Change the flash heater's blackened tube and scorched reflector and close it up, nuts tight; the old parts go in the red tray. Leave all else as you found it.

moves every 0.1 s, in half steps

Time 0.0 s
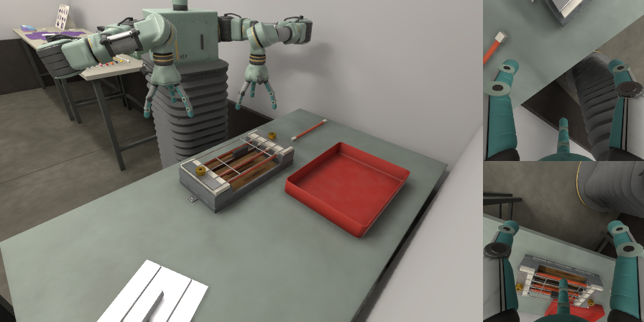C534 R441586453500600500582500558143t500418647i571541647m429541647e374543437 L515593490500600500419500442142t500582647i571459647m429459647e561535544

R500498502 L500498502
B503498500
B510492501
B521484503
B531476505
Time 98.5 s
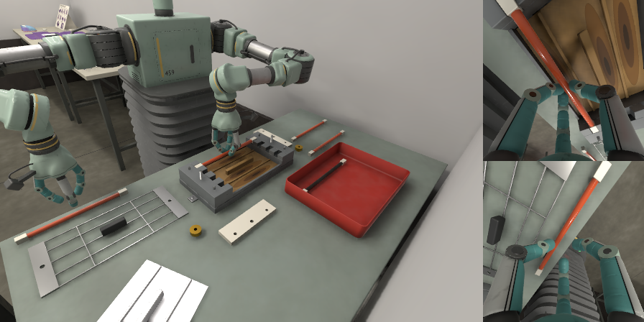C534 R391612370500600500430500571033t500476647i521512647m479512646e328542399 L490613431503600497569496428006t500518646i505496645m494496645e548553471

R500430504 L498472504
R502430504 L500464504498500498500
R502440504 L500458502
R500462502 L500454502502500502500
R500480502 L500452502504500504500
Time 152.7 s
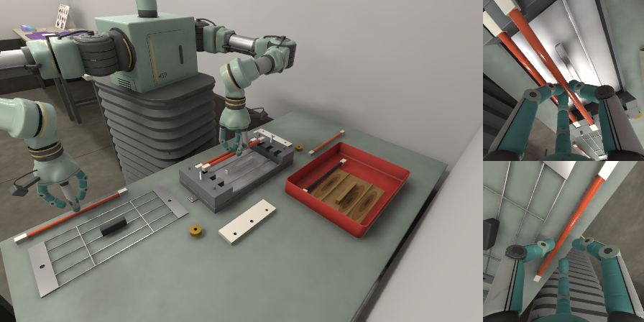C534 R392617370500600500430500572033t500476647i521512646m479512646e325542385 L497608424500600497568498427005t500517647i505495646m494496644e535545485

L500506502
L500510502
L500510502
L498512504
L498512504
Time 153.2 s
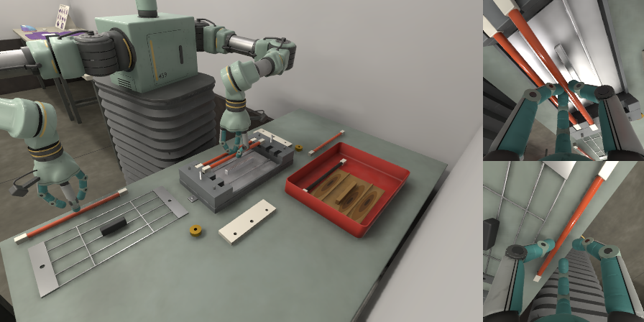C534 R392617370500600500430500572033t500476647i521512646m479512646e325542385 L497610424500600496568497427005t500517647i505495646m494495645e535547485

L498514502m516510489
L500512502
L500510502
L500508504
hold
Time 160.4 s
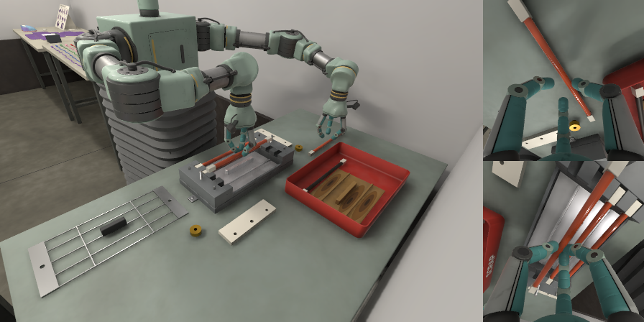C534 R502603416503600496430505572005t500483647i506504646m495504646e449541368 L590618473500600500569500428033t500524647i522487647m479487646e548545529

R513540519
R502528506
hold
hold
hold
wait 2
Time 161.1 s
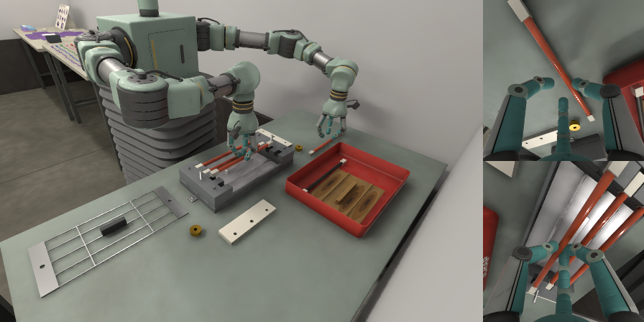C534 R504608418504600496430505571005t500483647i506504646m495504646e452545370 L590618473500600500569500428033t500524647i522487647m479487646e548545529

hold
R496498498 L494496498
hold
R496498498
L496496498
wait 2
R498496498502502502500
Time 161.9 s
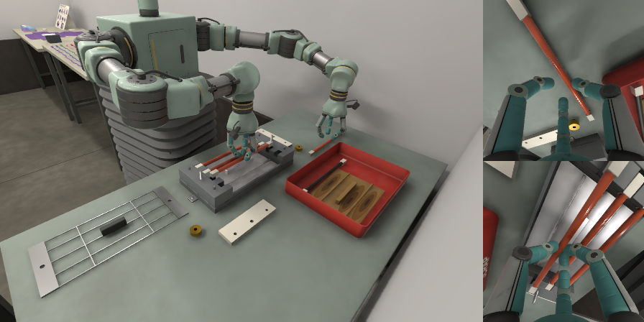C534 R503608417504600496430505571005t500483647i506504646m495504646e451545370 L590618472500600500569500428033t500524647i522487647m479487646e548545529

R498494496504502504500
R498496494
R498500496
R498506498
R498510500
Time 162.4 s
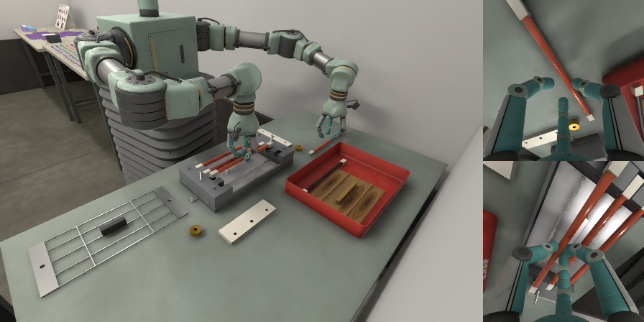C534 R503608417502600498431502572005t500483647i506504646m495504646e451546370 L590618472500600500569500428033t500524647i522487647m479487646e548545529

R496512500
R496512500
R496512500
R498512500
R498512500
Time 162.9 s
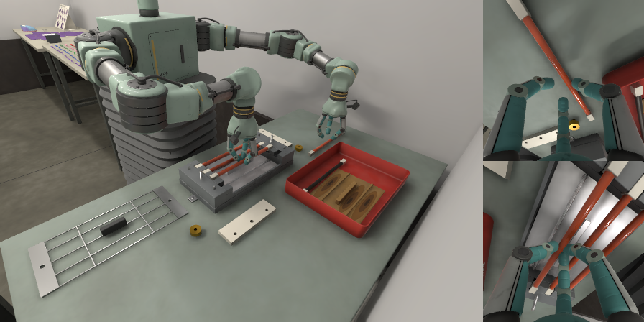C534 R503611417502600498431503572005t500483647i506504646m495504646e451548370 L590618472500600500569500428033t500524647i522487647m479487646e548545529

R498510500
R496508500
hold
hold
hold
Rt500515493i485490489m516490488 L496506500500498500500
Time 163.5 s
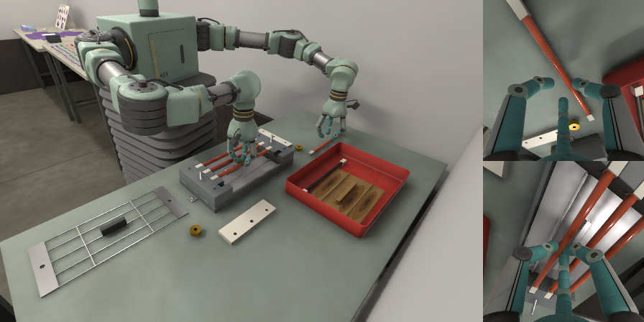C534 R503613417502600498431503572005t500482647i506504646m495504646e451549370 L590618472500600500569500428033t500524647i522487647m479487646e548545529

Rt500507496i497497495m504497495 L496518500
Rt500497499i511505500m490505499 L496528500
Rt500493500i515508501m485508501 L496530500
Rt500493500i515507502m483508502 L496526500
Rm490505501 L496518500
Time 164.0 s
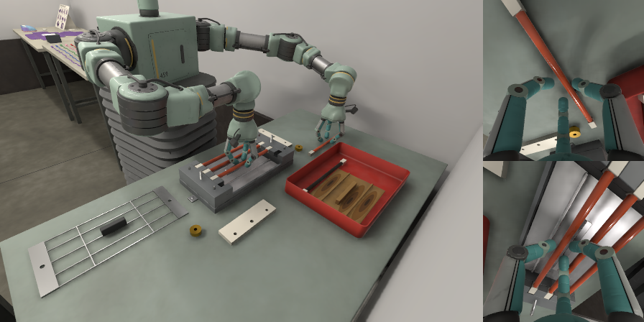C534 R503613417502600498431503572028t500476647i518511646m482511646e451549370 L590623472499600500570500429033t500524647i522487647m479487646e548548528

Rt500499500i504502500 L496510500
Ri501500500m499500500
Rm501500500
Lt500495500i496502500m503502500
Lm504503500
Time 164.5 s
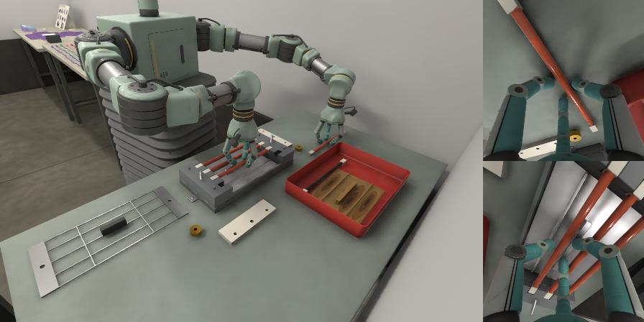C534 R503613417502600498431503572034t500475647i522512646m479513646e451549370 L590625472500600500570500428032t500523647i521488647m479488646e548549528

Lt500494500i496502500
Lt500495500i496503500m504503500
Lt500495500i496503500m504502500
Lt500494500i496503500m504502500
Lt500499500i495503500m505503500
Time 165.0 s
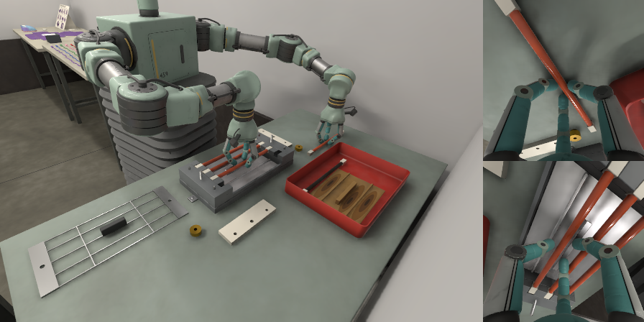C534 R503613417502600498431503572034t500475647i522512646m479513646e451549370 L590624472500600500570500429019t500516647i516491647m484491647e548549528

Li495503500
Li494504499m505504499
Li494504499m506504499
Lt500499499i494504499
Li494504499m505504499
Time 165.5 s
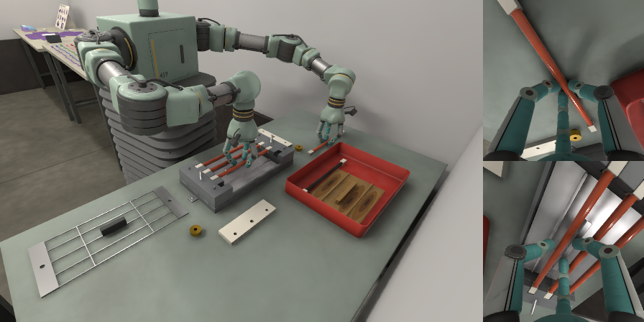C534 R503613417502600498431503572034t500475647i522512646m479513646e451549370 L590624472500600500570500429013t500517648i511493647m489493647e548549528

Li494504499m505504499
Li494504499m505504499
Lt500495498i496503497m504503497
Lt500488495i489507492m511507492
Lt500482492i482511487m518511487
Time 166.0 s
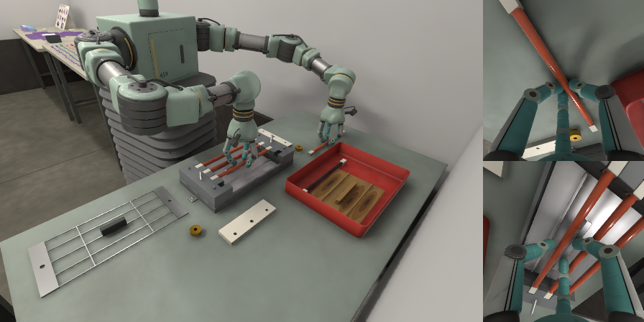C534 R503613417502600498431503572034t500475647i522512646m479513646e451549370 L590624472500600500570500429007t500518647i506495647m493495646e548549528

Lt500481490i480513485m519512485
L496498502m519512486
Lt500482491
hold
hold
R498482500 L496484500
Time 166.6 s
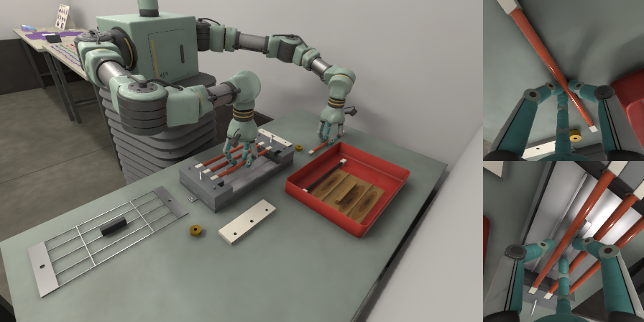C534 R503613417502600498431503572034t500475647i522512646m479513646e451549370 L590625472500600500570500429005t500517647i505495646m494495646e548549528

R498466498 L494468498
R497448490 L483446489
R492446479 L468434478500500498500
R486452451 L447428460
R480464421 L430430447
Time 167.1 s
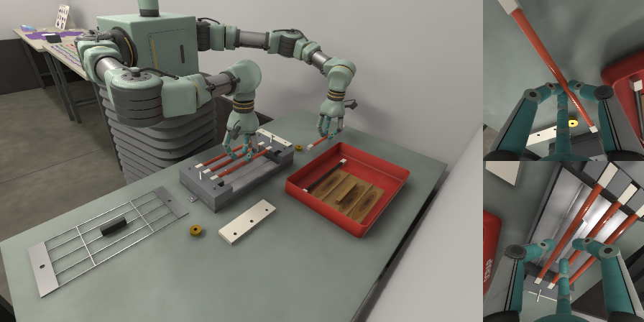C534 R503605414502600498431503572034t500475647i522512646m479513646e449543368 L586615470500600500570500429005t500517647i505495646m494495646e548544529

R476480396502500502500 L417438436
R473494378 L408446431
R470506372 L404456429498500500500
R470512370 L402462427
R470518372 L402468427
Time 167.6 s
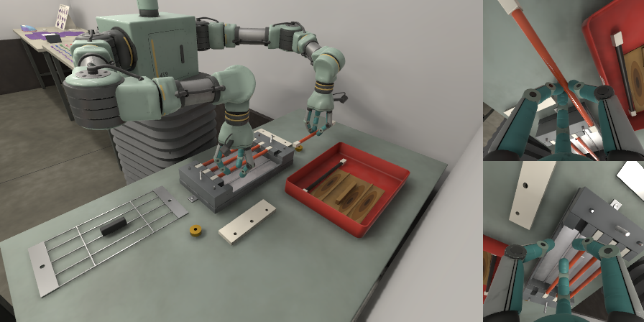C534 R498604390501600499431501572034t500475647i522512646m479513646e434541359 L568605455501600499570499429005t500517647i505495646m494495646e548538524

R472520374500500500500 L402470427
R470526374 L402474427500500498500
R470530376500500502500 L400478427
R473532384 L400484427498500498500
R476534396 L400486427
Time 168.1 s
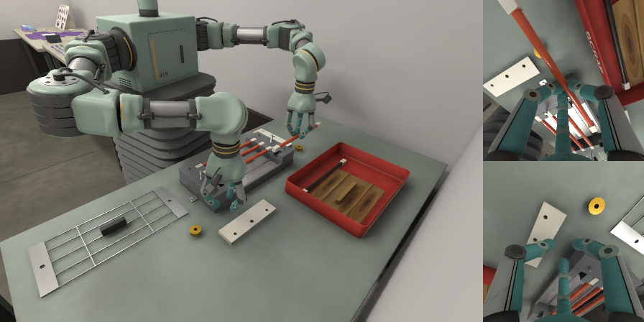C534 R493610363500600500431500572034t500475647i522512646m479513646e423542355 L548600440502600499570498429005t500517647i505495646m494495646e546535511

R482532419 L402490427
R486528443 L402492427498502500500
R492518471 L402498427
L400502429
L402508429498500498500
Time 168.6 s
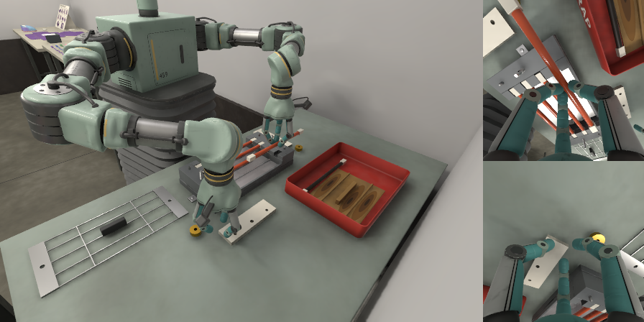C534 R490615351500600500431500572034t500475647i522512646m479513646e420545354 L528600424502600498569497428005t500517647i505495646m494495646e540536495

R500496502 L404514431
R500496504500500500500 L415524438
L428532449
L451536466
L470536480
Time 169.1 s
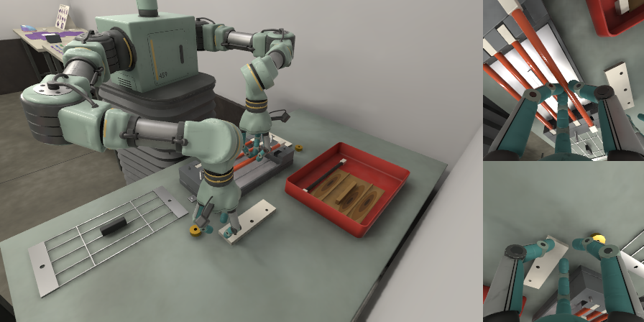C534 R490615351500600500431500572034t500475647i522512646m479513646e420545355 L512604412503600497569496428005t500517647i505495646m494495646e531540480

L487524493498500500500
hold
L498502502
hold
hold
hold
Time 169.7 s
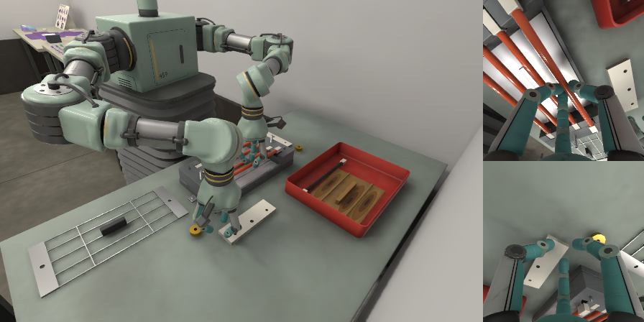C534 R490615351500600500431500572034t500475647i522512646m479513646e420545355 L510609409503600497570496428005t500517647i505495646m494495646e530542478

hold
R500496504 L500496506
L503496508
hold
R500496504
hold
L498498502
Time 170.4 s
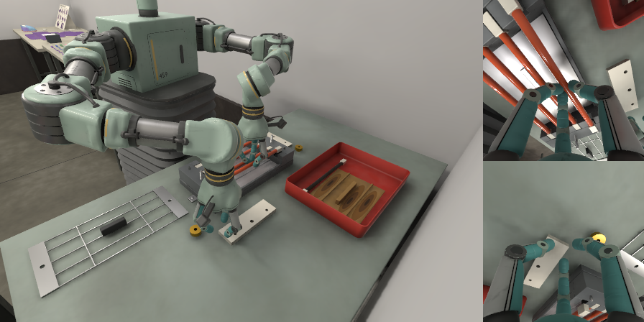C534 R490615351500600500431500572034t500475647i522512646m479513646e420545355 L510608410503600497569496428005t500517647i505495646m494495646e531542479

hold
L498496502500500498500
L498494502498500496500
L498494502496500496500
L498500502
L498506504498500498500
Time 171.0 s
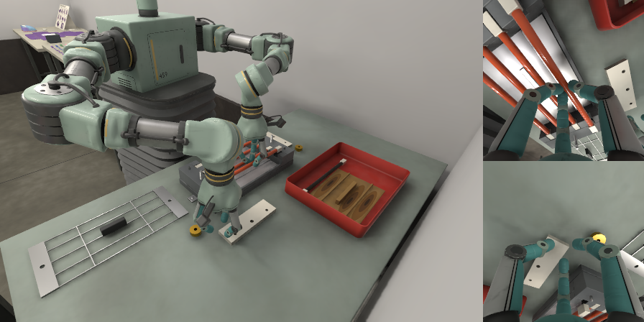C534 R490615351500600500431500572034t500475647i522512646m479513646e420545355 L510608410505600495569493428005t500517647i505495646m494495646e531542479

L500510504
L500512504
L500512502
L498510502e498518498
L498510502
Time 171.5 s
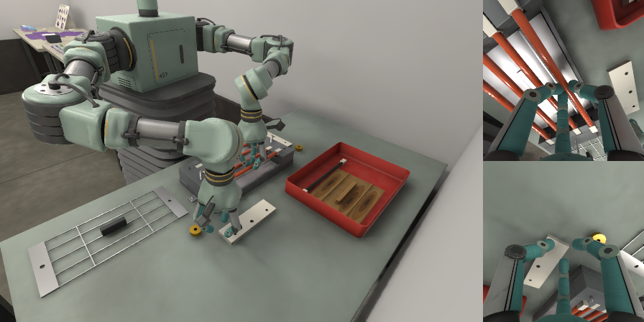C534 R490615351500600500431500572034t500475647i522512646m479513646e420545355 L510611410505600495569493428005t500517647i505495646m494495646e531544479

L498510504
L498510504
L500508504
hold
L500500502
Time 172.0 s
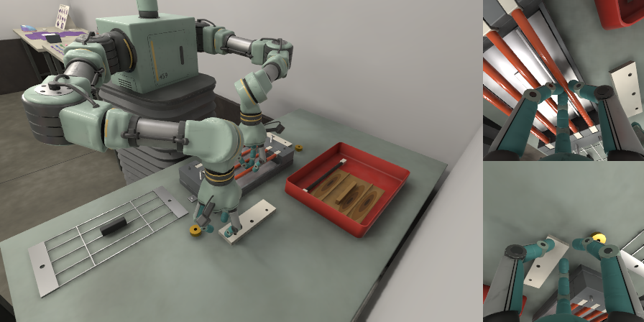C534 R490615351500600500431500572034t500475647i522512646m479513646e420545355 L510613410505600495569493428005t500517647i505495646m494495646e531546479

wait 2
Lt500483491i482512486m518512487
Lt500488494i489508491m510508492
Lt500499498i504500498m496499498
Lt500507500i515494501m486494501
Lt500507500i516493502m484493502
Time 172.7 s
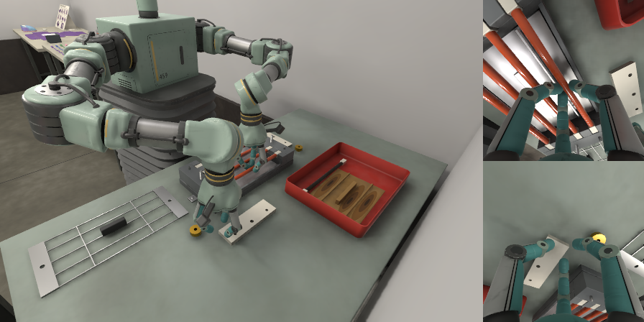C534 R490615351500600500431500572034t500475647i522512646m479513646e420545355 L510614410505600495569493428012t500519646i509493645m491493645e531546479

Lt500507500i516493502m485493502
Lt500503500i506496501m494497501
Li501499500
Lt500499500m501500500
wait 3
Rt500495500i504503500m495502500
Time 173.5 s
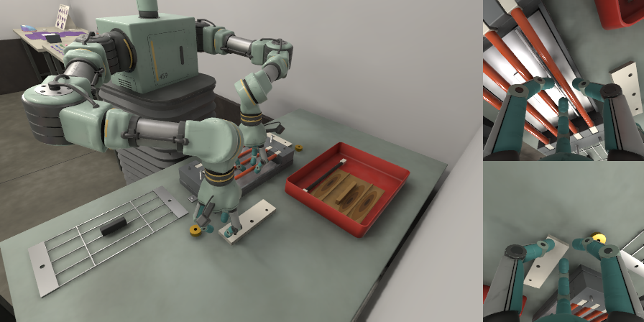C534 R490615351500600500431500572034t500475647i522512646m479513646e420545355 L510614410505600495569493428034t500524647i522487647m478487647e531546479

R503498508t500487500i511507500m488506500
R507498512t500480500i518511500m482510500 L498496504
R511498517t500480500i518511500m482510500 L498482504
R516498521 L500464504t500504500i503498500m497498500
R520498527 L503446512500494500500t500513500i511494500m489494500
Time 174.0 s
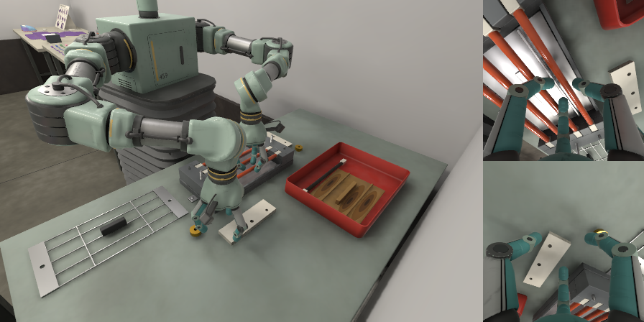C534 R492615353500600500431500572079t500452647i541524647m459523646e422546355 L510612410505600495569493428035t500525647i522487647m478487647e531545479

R522500530m497502500 L506438524500486502500t500520500i517490500m483490500
R527500536 L516436551500466504500t500521500i519489500m481490500
R531500540 L526440576498448504500
R533500542 L536450604498430506500
R535500541 L541460617498420506500
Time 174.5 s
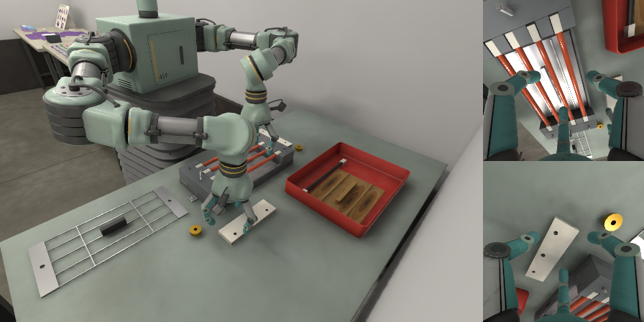C534 R498616360500600500431500572084t500450647i543525646m457525646e428546357 L514600420504600496585494448083t500550647i543475647m457476647e537538489

R531500538 L544472625500414506500
R529500534 L544482627500410506500
R522500528 L542494627502410506500
R520500527 L542502627502410506500
R516498521 L544512627502412506500e523540623
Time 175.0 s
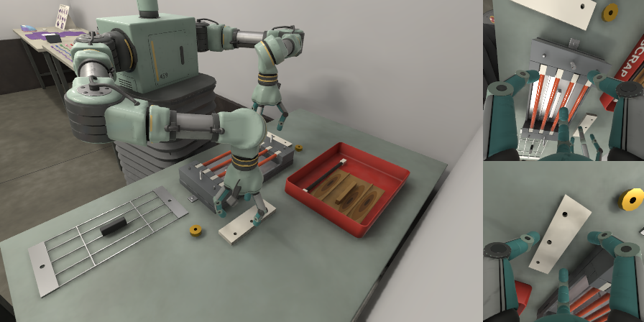C534 R504617366500600500431500572085t500450647i543525646m457525646e434547360 L523597446502600498600498509084t500550647i543475647m457475647e546541513

R511498517 L544522625502412504500
R507498512 L539540619502416504500
L536554608502424504500
L526570582502442502500
L519580559502460502500
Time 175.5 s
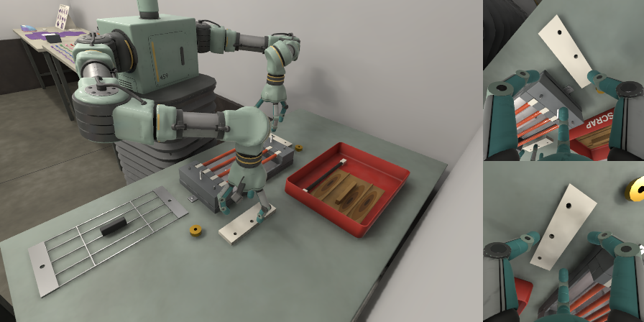C534 R506617368500600500431500572085t500450647i543525646m457525646e436548360 L531605470500600499579501562084t500550647i543475647m457475647e548551538

L508576531502478500500
L503562514
L500538504
hold
hold
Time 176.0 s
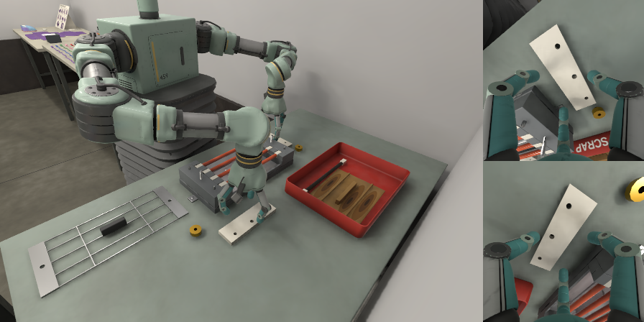C534 R506617368500600500431500572085t500450647i543525646m457525646e436548361 L532617473500600500572500569084t500550647i543475647m457475647e546559542

hold
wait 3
R498498498 L496498498
hold
hold
hold
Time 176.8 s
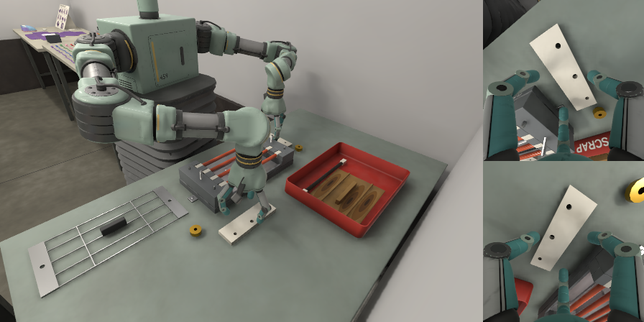C534 R506617368500600500431500572085t500450647i543525646m457525646e436548360 L532617473500600500572500569084t500550647i543475647m457475647e546559542

hold
R498508502 L500508502
R498520500500500498500 L500518502
R498530500 L500528504
R498532500 L500528502
R498526502 L500524502
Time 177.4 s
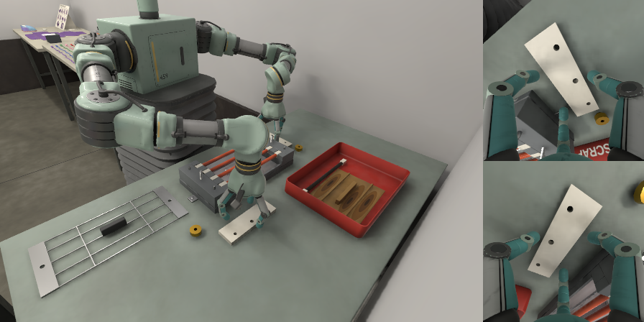C534 R506622368501600500431500572085t500450647i543525646m457525646e436550361 L532622473500600500572500569084t500550647i543475647m457475647e546561542

R498520502 L498520500
L498512500
R500504500
hold
R498498502t500504500i496498500m504498500 Lt500496500i497502500m504502500
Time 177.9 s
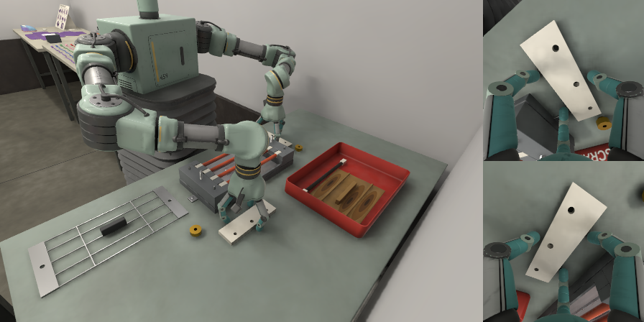C534 R506624368501600500431500572084t500450647i543525646m457525646e436552361 L532624473500600500572500569084t500550647i543475647m457476647e545563542

Rt500512500i490494500m510494500 Lt500488500i490506500m510505500
Rt500512500i490494500m510494500 Lt500488500m511506500
Rt500504500i497498500m503498500 Lt500493500m506503500
Rt500501499i498498499m502498499 Lt500499499i498502499m503502499
Rt500507498i492494498m508494498 Lt500493498i492505497m508506497
Rt500512497i486491496m514491496 Lt500488496i486509495m514510495
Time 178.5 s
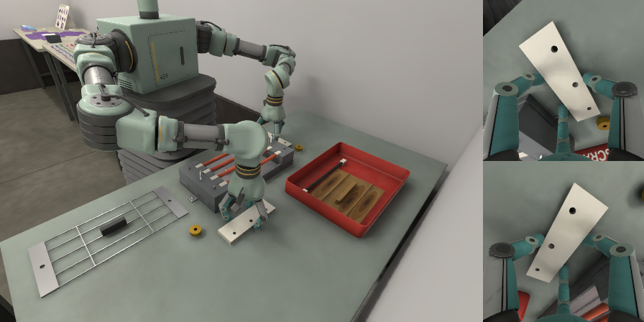C534 R506624368501600500431500572066t500458646i535521646m465521646e436552361 L532624473500600500572500569065t500542647i534479646m466479646e545563542

Ri488492497 Li488508496m512509496
Rt500517496i488490496m513490496 Lt500483496i489510497m512511496
Rt500518496i491489497m509490497 Lt500482496i492510498m509511497
Rm507489498 Li493511498
Rt500516496i493488497 Lt500484497m507511498
Rm506488497 Li494512497m507512497
hold
Ri494487497m505487497
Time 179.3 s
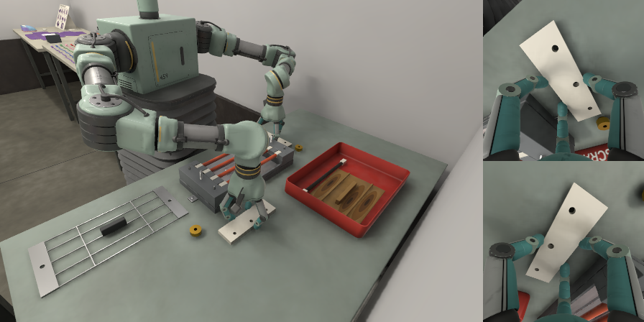C534 R506624368501600500431500572057t500458646i528519645m472519645e436552361 L532624473500600500572500569058t500542647i529482645m472481645e545563542

R498488502 L498488502t500483496i495512497m506513497
R498474502 L498474502
R496454504500506500500 L498452496
R491434509500512500500t500518496i496488497m504488497 L495428488i496512497m505513497
R483424517500524500500 L490408473
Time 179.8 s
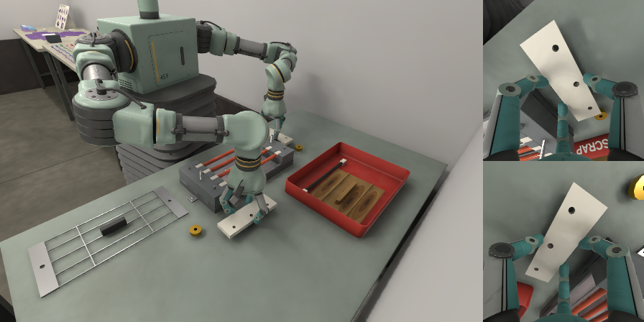C534 R505617369500600500434500575058t500457646i528518645m471518645e435549360 L532617472500600500572500569058t500543647i529482645m472482646e546560542

R476422522500534500500 L485396455
R472430528500542500500i497487498m503488498 L481398435i497512498m503513497
R470440530500546500500 L478406417
R468452531500548500500 L475422406
R468458531500548500500 L474440398
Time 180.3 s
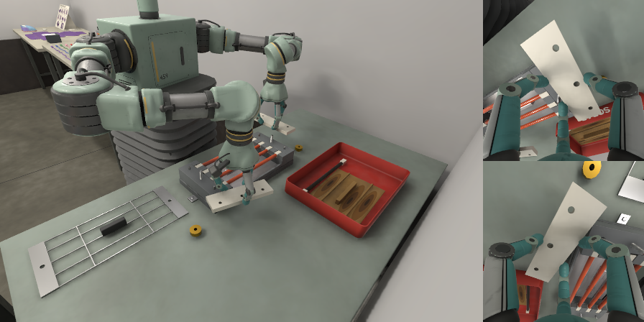C534 R500605374501600500459501591058t500457647i529518646m472517646e431543358 L529598457500600500572500569058t500543647i529483646m471483646e548548527

R468464531500548500500 L475464404500498500500
R468466533500546502500 L478488417
R470470532500546500500 L483512441
R471472534500546500500 L489528465
R468476533500548500500 L495528484
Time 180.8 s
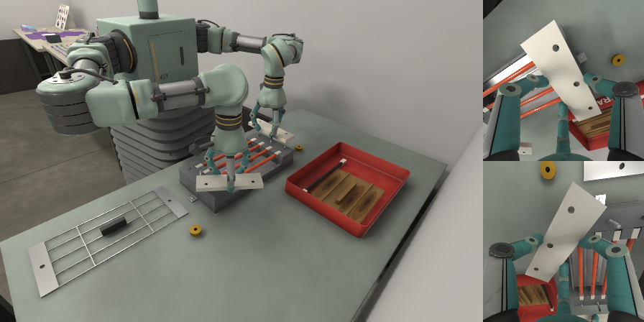C534 R493599380501600500492500600058t500457647i529518646m472517646e427542357 L525599442500600501572500569058t500543647i529483646m471483646e545547510

R469478535500548500500 L498518496
R468480533500548502500
R470482532500548500500
R470484532500548500500
R470486532500546500500
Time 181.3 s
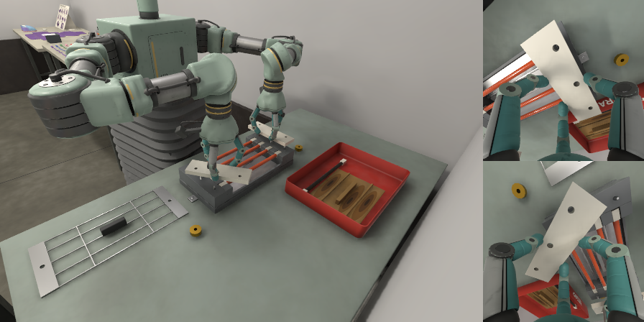C534 R487596386501600499526500596058t500457647i529518646m472517646e424543356 L525600442500600500572500570058t500543647i529483646m471483646e545549509

R468490533500546500500
R468492533500546502500
R470496532500548500500
R470498532500548500500
R472502530500544500500
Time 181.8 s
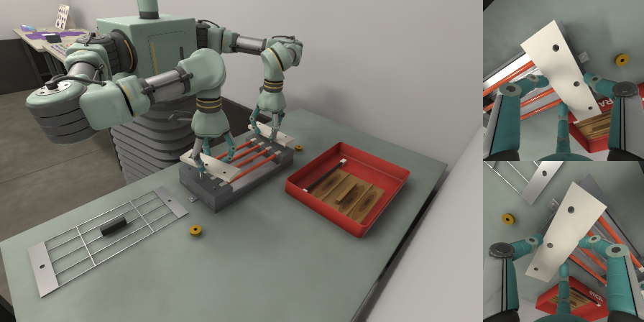C534 R481596393501600499557500582058t500457647i529518646m472517646e422545355 L525600442500600500572500570058t500543647i529483646m471483646e545549509

R472508528500540502500
R478516524500532502500
R483522517500524500500
R491522511500514500500
R494512506
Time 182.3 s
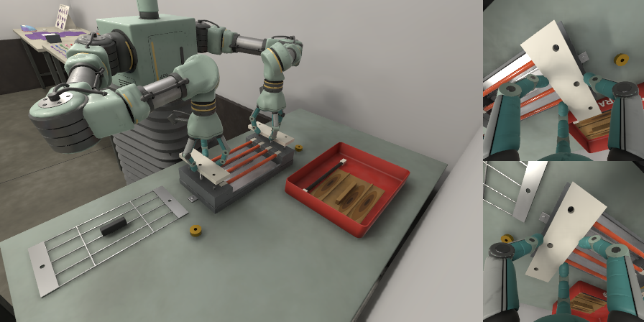C534 R478600396500600499572500570058t500457647i529518646m472517646e422550355 L525600442500600500572500570058t500543647i529483646m471483646e545549509

hold
hold
R498496502498500500500
hold
hold
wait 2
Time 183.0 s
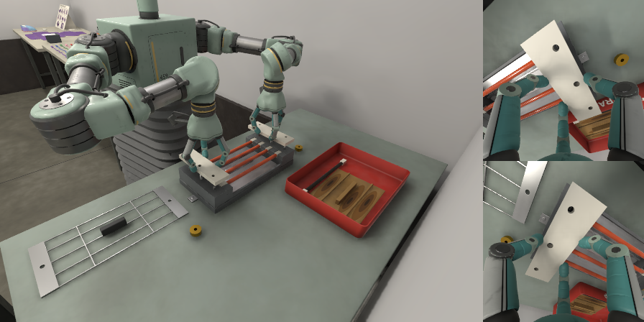C534 R477601396500600499572501569058t500457647i529518646m472517646e422551355 L525600442500600500572500570058t500543647i529483646m471483646e545549509

R500496504 L498496504
hold
hold
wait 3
R500496502502500498500 L500498500
R500498502 L500500500
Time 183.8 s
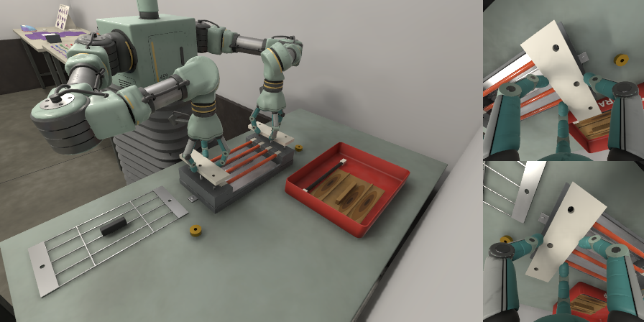C534 R478601396500600499572500569058t500457647i529518646m472517646e422551355 L525601442500600500572500570058t500543647i529483646m471483646e545549509

R500502500 L500504500
R498506500 L498508502
R498510502 L498510502
R498510502 L498510502
R498510504 L498508502
